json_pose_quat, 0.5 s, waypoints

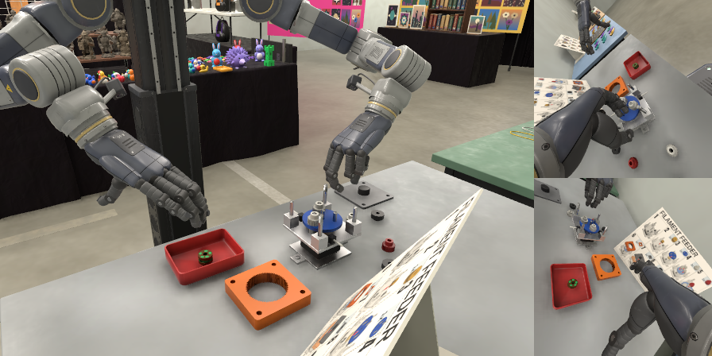R 440 -219 167, 0 0 -100, 73 69 0, 96, tips 15 -36 106, 21 130 107, 4 131 108, -12 131 105, -31 125 83. L 474 155 138, 0 0 -100, -2 100 0, 32, tips 15 -24 124, 24 -70 125, 6 -70 125, -10 -40 66, -21 -39 60. Base. Camera 955 -346 472, -75 49 -44, 55 84 0
{"right": {"position": [0.440, -0.219, 0.167], "rotation": [0.002, -0.396, -0.918, 0.000], "gripper": 0.096, "thumb": [0.015, -0.036, 0.106], "index": [0.021, 0.130, 0.107], "middle": [0.004, 0.131, 0.108], "ring": [-0.012, 0.131, 0.105], "little": [-0.031, 0.125, 0.083]}, "left": {"position": [0.474, 0.155, 0.138], "rotation": [0.001, -0.008, 1.000, -0.002], "gripper": 0.032, "thumb": [0.015, -0.024, 0.124], "index": [0.024, -0.070, 0.125], "middle": [0.006, -0.070, 0.125], "ring": [-0.010, -0.040, 0.066], "little": [-0.021, -0.039, 0.060]}, "base": [0.000, 0.000, 0.000]}

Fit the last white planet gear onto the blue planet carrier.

{"right": {"middle": [0.004, 0.130, 0.108], "ring": [-0.012, 0.131, 0.104], "little": [-0.031, 0.125, 0.084]}, "left": {"position": [0.452, 0.208, 0.104], "rotation": [0.000, -0.186, 0.983, -0.002], "gripper": 0.031, "middle": [0.006, -0.071, 0.125]}}
